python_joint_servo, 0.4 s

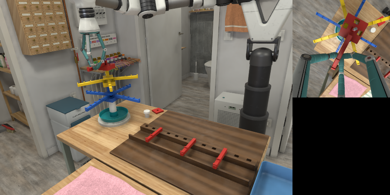R joints 78 57 -60 51 -110 101 75, 608 -547 1148, 0 -3 -100, -10 100 -3, 5, tips 0 -16 198, 6 2 197, -3 2 198. Torso joints 532. Base. Camera 1140 169 1339, -71 -59 -38, -61 79 -7
arm.servo_j([1.356, 0.992, -1.042, 0.889, -1.920, 1.754, 1.304])
arm.gripper.move(0.005)
arm.move_thumb(0.000, -0.016, 0.198)
arm.move_index(0.006, 0.002, 0.197)
arm.move_middle(-0.003, 0.002, 0.198)
torso.move(0.532)
base.move(0.000, 0.000, 0.000)

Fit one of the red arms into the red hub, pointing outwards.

arm.servo_j([1.358, 0.992, -1.042, 0.889, -1.921, 1.757, 1.304])
arm.gripper.move(0.000)
arm.move_thumb(0.000, -0.012, 0.197)
arm.move_index(0.005, -0.001, 0.196)
arm.move_middle(-0.002, -0.001, 0.197)
